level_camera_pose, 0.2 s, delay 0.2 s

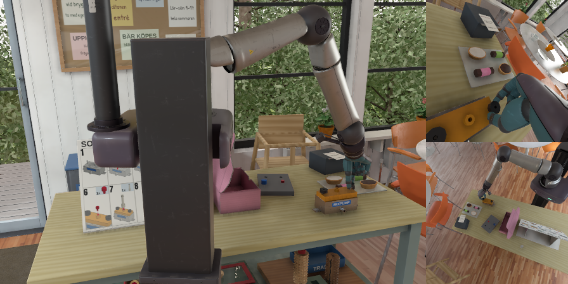R 457 504 1183, 0 100 0, 57 1 82, 9, tips 15 29 124, 15 63 126, 7 45 63, -10 43 56, -22 41 51. Base. Camera 589, -1 28 96, 100 2 0
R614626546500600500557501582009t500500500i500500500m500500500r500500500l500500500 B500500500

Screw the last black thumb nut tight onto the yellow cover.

R614628546500600500557500582000t501517495i503482494
